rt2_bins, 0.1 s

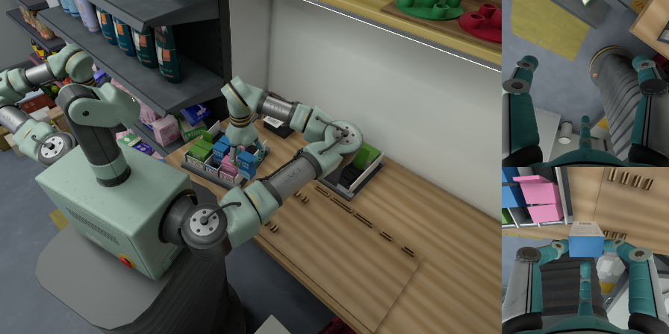R 367 -105 207, -1 -5 -100, -57 -82 5, 45, tips 0 -34 147, 30 19 147, -18 11 143. L 273 401 204, 0 0 -100, 68 -74 0, 142, tips 0 82 147, 71 -41 147, -71 -41 147. Base. Camera -200 -450 929, 57 32 -75, 50 -87 1

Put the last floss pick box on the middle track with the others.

0 132 147 132 128 128 128 202 128 128 128 128 128 128 128 128 128 128 128 128 128 128 128 0 128 128 128 128 128 128 128 128 128 128 128 128
